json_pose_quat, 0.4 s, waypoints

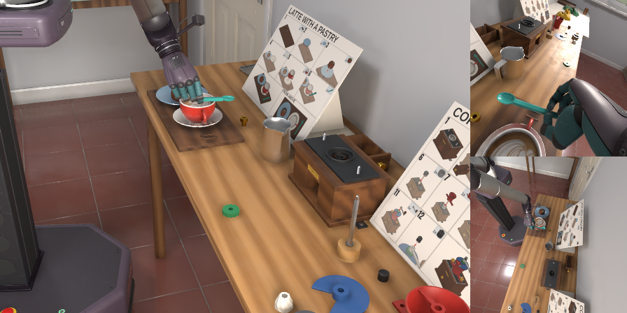R 486 -95 891, 30 9 -95, 28 -96 0, 0, tips 17 35 106, 18 56 108, 6 45 64, -10 42 57, -22 41 52. Base. Camera 463 -1392 1488, 8 86 -50, 100 -8 3
{"arm": {"position": [0.486, -0.095, 0.891], "rotation": [0.022, -0.978, -0.139, -0.156], "gripper": 0.000, "thumb": [0.017, 0.035, 0.106], "index": [0.018, 0.056, 0.108], "middle": [0.006, 0.045, 0.064], "ring": [-0.010, 0.042, 0.057], "little": [-0.022, 0.041, 0.052]}, "base": [0.000, 0.000, 0.000]}

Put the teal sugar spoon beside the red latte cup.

{"arm": {"position": [0.474, -0.121, 0.812], "rotation": [0.022, -0.978, -0.135, -0.156], "thumb": [0.018, 0.039, 0.105], "index": [0.020, 0.052, 0.106], "ring": [-0.011, 0.042, 0.057], "little": [-0.021, 0.041, 0.053]}}
